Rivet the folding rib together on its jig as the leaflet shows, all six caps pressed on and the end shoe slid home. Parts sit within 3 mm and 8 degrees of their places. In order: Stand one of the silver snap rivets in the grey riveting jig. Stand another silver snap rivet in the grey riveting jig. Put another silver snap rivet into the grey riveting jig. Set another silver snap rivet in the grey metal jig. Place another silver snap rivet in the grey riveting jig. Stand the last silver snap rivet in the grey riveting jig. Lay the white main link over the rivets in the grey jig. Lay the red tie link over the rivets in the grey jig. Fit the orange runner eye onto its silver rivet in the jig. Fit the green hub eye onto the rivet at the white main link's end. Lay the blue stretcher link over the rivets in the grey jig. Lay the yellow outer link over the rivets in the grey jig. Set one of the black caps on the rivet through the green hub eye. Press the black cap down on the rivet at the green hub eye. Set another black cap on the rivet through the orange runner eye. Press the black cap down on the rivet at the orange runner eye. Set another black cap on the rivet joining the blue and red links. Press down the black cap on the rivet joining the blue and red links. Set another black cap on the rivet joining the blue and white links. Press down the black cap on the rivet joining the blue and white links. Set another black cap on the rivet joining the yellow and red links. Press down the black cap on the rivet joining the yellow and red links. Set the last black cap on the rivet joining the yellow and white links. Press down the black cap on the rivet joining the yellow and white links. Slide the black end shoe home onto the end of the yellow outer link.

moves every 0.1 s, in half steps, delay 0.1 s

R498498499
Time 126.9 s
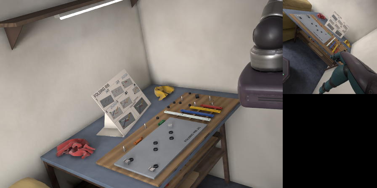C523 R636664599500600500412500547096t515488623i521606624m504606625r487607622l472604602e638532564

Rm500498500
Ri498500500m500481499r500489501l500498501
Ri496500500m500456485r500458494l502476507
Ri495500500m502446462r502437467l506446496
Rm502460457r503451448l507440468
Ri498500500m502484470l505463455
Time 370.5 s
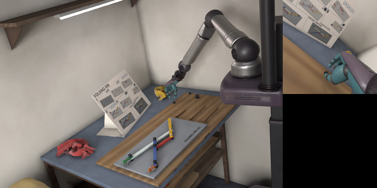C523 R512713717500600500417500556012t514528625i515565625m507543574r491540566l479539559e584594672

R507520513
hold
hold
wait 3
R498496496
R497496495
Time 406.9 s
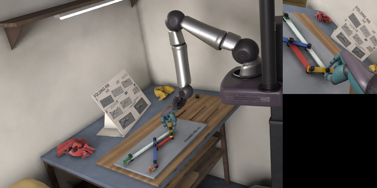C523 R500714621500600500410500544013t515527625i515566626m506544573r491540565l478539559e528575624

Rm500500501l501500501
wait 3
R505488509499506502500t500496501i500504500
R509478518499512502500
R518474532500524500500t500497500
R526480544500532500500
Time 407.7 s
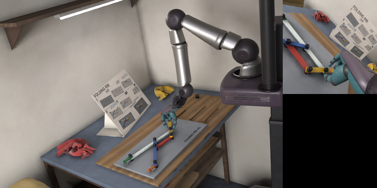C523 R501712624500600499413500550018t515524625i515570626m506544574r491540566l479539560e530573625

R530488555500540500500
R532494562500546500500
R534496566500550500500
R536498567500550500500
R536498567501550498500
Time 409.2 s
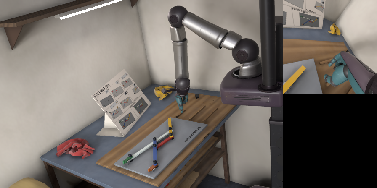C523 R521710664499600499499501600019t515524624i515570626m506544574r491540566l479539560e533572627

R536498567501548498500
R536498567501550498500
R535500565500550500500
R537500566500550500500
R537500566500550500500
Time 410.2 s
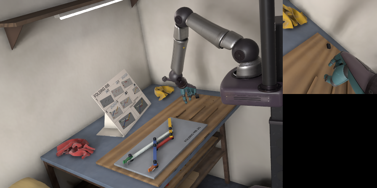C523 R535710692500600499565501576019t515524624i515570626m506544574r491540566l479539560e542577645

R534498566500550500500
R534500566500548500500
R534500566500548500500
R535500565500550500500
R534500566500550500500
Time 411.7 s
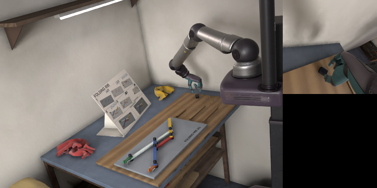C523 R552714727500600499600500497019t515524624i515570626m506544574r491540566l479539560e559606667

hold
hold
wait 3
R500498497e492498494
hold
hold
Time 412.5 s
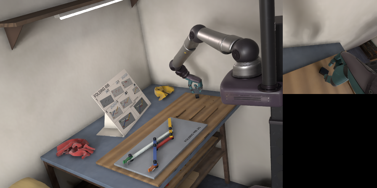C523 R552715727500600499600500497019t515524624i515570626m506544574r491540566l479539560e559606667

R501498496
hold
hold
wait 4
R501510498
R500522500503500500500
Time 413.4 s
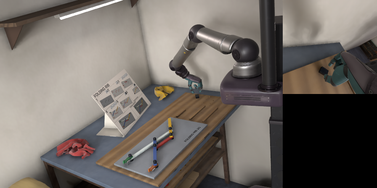C523 R552715727500600499600500497019t515524624i515570626m506544574r491540566l479539560e558606666

R501534498
R501536498
R501528498e508530506
R501520498e512524507
hold
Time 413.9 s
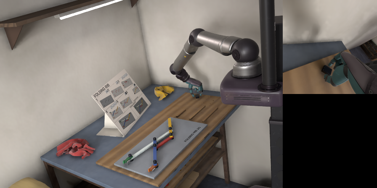C523 R552721727500600500600500497019t515524624i515570626m506544574r491540566l479539560e559612667

hold
R500500497
Rt500505500i500494500
R500500497
Rt500505500i500494500
Rt500504500i500494500
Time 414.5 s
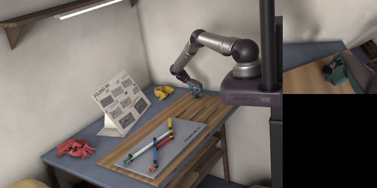C523 R552722727500600500600500497012t515528624i515565626m506544574r491540566l479539560e560613668

Rt500499500i500498499
Rt501503499i501495498m500500499r499500499l500500499
Rt501504499m500500497r499500497l500500498
Rt501506499r500500497l500500497
Rm500500497r500500497
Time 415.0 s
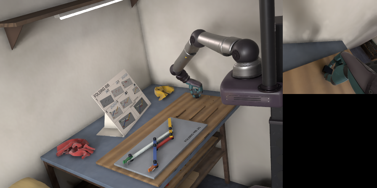C523 R552722727500600500600500497011t515528624i515562625m507544572r490540564l479539558e559613668

Rt500505499m500500497r500501498l500501498
Rt500504499r500501498l500501498
hold
hold
R500478497
R498458493500494500500
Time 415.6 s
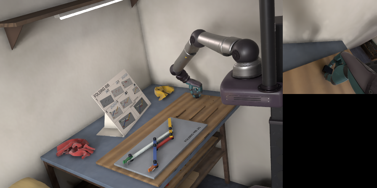C523 R552722727500600500600500497011t515528624i515563625m507544569r490541561l478540555e560612668

R491444485500484500500
R483444476500470500500
R477456468500460500500
R473470463500454500500
R475486461500450500500
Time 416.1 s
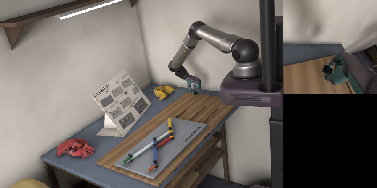C523 R549712723500600500599500514011t515528624i515563625m507544569r490541561l478540555e558597665

R473494460500450500500
R473498460500450500500
R473498460500450500500
R472496462500450500500e476462473
R472498462500450500500e474464471
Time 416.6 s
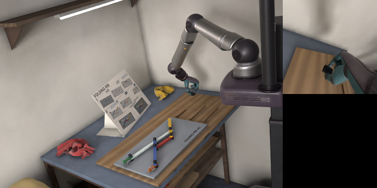C523 R543712715500600500588500548011t515528624i515563625m507544569r490541561l478540555e554588659

R473498460500450500500e473468470
R473498460499450502500e475470470
R473498460499450502500e477470468
R472498462500450500500e477474468
R472498462500450500500e474478469
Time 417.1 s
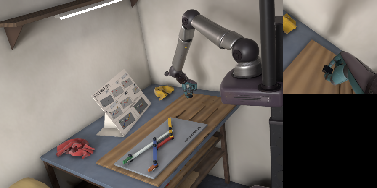C523 R537711708500600500565501576011t515528624i515563625m507544569r490541561l478540555e549581653

R472498462500448500500e472480467
R475498461500450500500e474480466
R475500461500450500500
R475498461502450501500
R473498460500450503500
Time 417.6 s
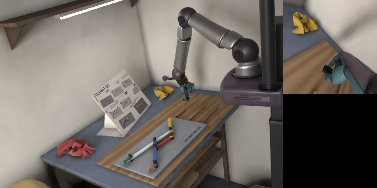C523 R531711700500600500533500594011t515528624i515563625m507544569r490541561l478540555e544577646

R473498460499450502500
R472498462500450500500
R473498463500450500500
R472500462500448500500
R473500463499448502500
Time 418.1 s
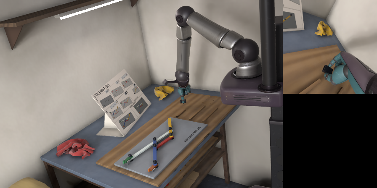C523 R525711692500600500498500600011t515528624i515563625m507544569r490541561l478540555e544575644

R472500462500448503500
R472498462500450503500
R472498462502450501500
R472496462500450500500
R473498463500450500500
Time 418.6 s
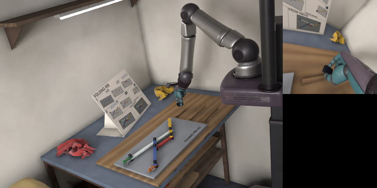C523 R519711685500600500462500592011t515528624i515563625m507544569r490541561l478540555e551574650

R473498463499450502500
R473498463499450502500
R473498463499448502500
R473498463500448500500
R472500462500450503500
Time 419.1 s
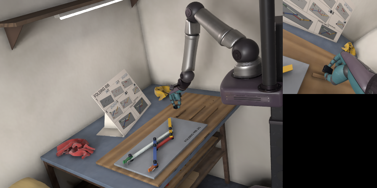C523 R513711677500600500431500573011t515528624i515563625m507544569r490541561l478540555e558575655

R473500460500450503500e542514531
R475500461499450502500e543516532
R473498463500450500500e546516532
R473498463500450500500e543520530
R473498463499450502500e544524531
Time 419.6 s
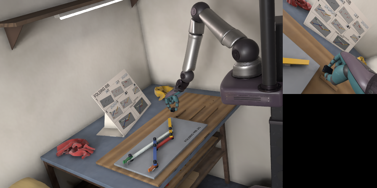C523 R508711669500600500410500543011t515528624i515563625m507544569r490541561l478540555e566578661

R473500463499450502500e540530530
R476504466499454502500e539534531
R478508470502460501500e533540529
R482512475500466500500e530542527
R488520483500476500500e522542523
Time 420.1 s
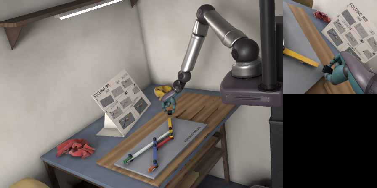C523 R502712662500600500401500512011t515528624i515563625m507544569r490541561l478540555e573584666

R495526491e507538516
R498522493499494502500e501528511
Re501514506
hold
hold
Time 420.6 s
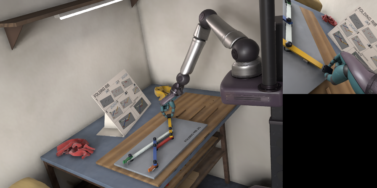C523 R501716660500600499400500503011t515528624i515563625m507544569r490541561l478540555e574589669

hold
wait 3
R502500494503502497500
R503500490504504495500
R502500488504504495500
R502500488
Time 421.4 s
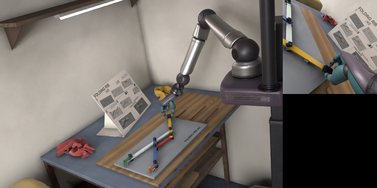C523 R501716660501600501400501504011t515528624i515563625m507544569r490541561l478540555e570587666

R502498491
R501498493
R501498493
R502500491
hold
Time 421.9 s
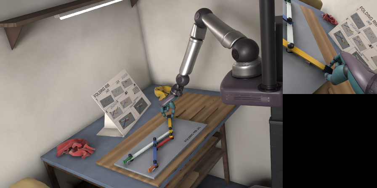C523 R501716658502600501400502505011t515528624i515563625m507544569r490541561l478540555e567586665

hold
hold
R501498498
hold
hold
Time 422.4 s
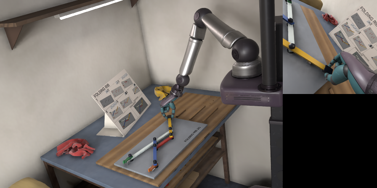C523 R501716657502600501400502505011t515528624i515563625m507544569r490541561l478540555e567586665

hold
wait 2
R501498493
R502498488500500503500
R501498483
R501498480
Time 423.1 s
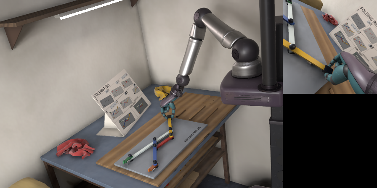C523 R501716656502600501400501505011t515528624i515563625m507544569r490541561l478540555e567585665

R499498479
R499498479
R499498482
R501498486
R502498488500498500500
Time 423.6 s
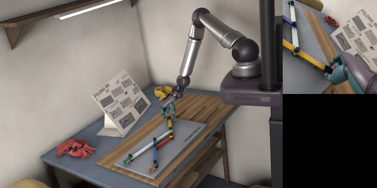C523 R501716653501600501400501505011t515528624i515563625m507544569r490541561l478540555e564584663

hold
Rt501505499
R501500496t501504499i500497499
Rt500501500i500499500
R501500498t500499500i500501500
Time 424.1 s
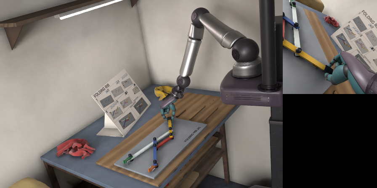C523 R501716652501600501400501504011t514528624i515564625m507544569r490541561l478540555e563584663

Rt500496500i500503500
Rt500496500i500504500
Rt501497500i500504500
Ri500503500m500500502r500500502l500500502
Rm500499503
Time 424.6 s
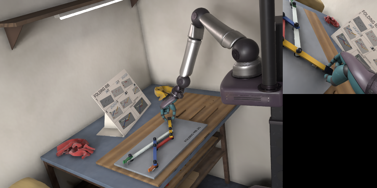C523 R501716652501600501400501504017t515524624i515568625m507544569r490541561l478540555e564584663

Rm500499504r500500502
Ri500501500r500500502l500500502
Rm500500502r500500502
Rr500500502
Rm500501501l501499501
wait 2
R501478498r500500501
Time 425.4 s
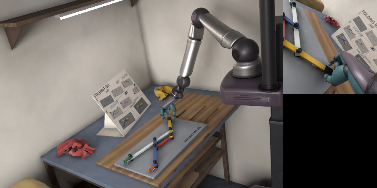C523 R501716652501600501400501504018t515524624i515570625m507544574r490541565l479539559e564584663

R501456498t500493500i499506500
R504426498t500485500i499514500
R507406495t500487500i500513500
R513388490
R523378485
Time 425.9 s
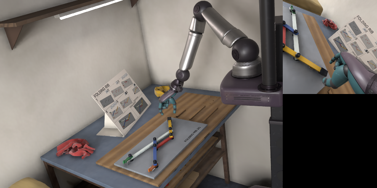C523 R501702651501600501400501504039t515510624i515584625m507544574r490541566l479539559e569572659

R536382475
R548394469
R555418464
R555438464
R549462468
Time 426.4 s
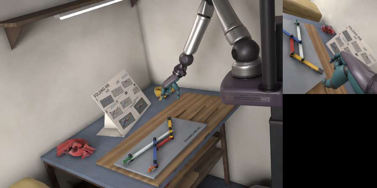C523 R510681645501600502400501504040t515509624i515584625m507544574r490541566l479539559e583554649

R539478475
R524490483
hold
R505498497
hold
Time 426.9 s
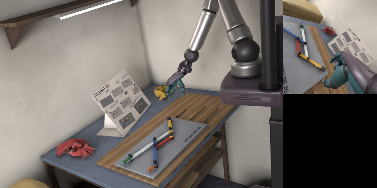C523 R515679642501600501400501504040t515509624i515584625m507544574r490541566l479539559e587551646

hold
hold
hold
hold
hold
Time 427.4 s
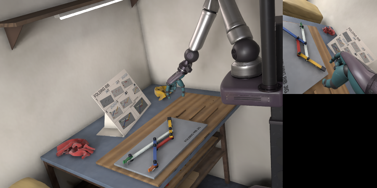C523 R515679642501600501400501504040t515509624i515584625m507544574r490541566l479539559e587551646

hold
hold
hold
hold
hold
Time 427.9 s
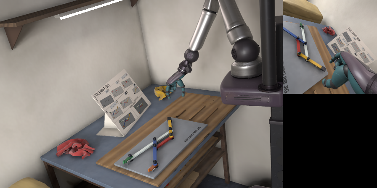C523 R515679642501600501400501504040t515509624i515584625m507544574r490541566l479539559e587551646

done
